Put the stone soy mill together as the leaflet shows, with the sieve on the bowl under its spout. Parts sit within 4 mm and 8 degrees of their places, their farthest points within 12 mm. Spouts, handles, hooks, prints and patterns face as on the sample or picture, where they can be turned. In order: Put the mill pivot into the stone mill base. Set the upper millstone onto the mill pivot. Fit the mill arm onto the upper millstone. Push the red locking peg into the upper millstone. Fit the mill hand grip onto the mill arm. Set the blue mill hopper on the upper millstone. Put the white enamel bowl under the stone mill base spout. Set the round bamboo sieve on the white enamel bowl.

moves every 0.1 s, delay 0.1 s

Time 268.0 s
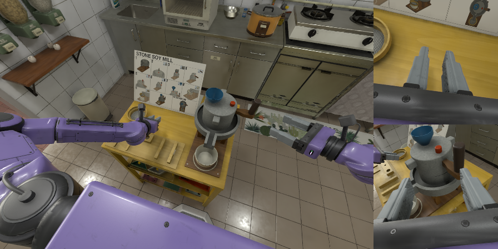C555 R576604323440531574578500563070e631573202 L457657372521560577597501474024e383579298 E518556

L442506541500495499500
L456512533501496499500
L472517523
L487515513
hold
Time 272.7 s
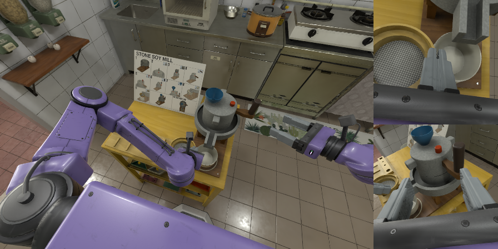C555 R576604323440531574578500563070e631573202 L512650318526575561592500460002e427585328 E518556

L540503456496519501500
L532508470497513501500
L521509484
hold
hold
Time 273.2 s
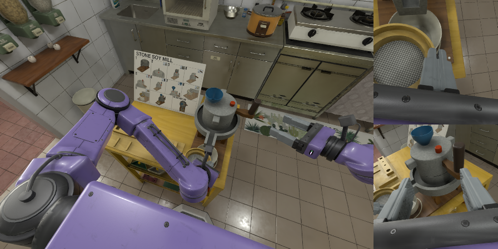C555 R576604323440531574578500563070e631573202 L525652304536578551582500443002e443589329 E518556

hold
hold
L504503505
L508506510
L514508517
L518507521500500499500
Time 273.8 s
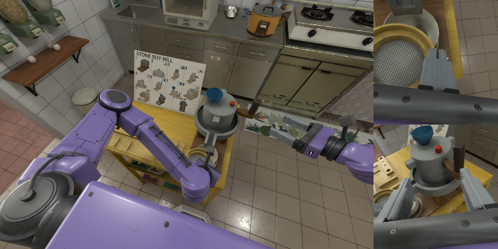C555 R576604323440531574578500563070e631573202 L527653305536578551582499443002e444590329 E518556

L520506523
L520504523501500498500e501508498
L517505520505500496500
L514506516509500494500
L509509510513500492500
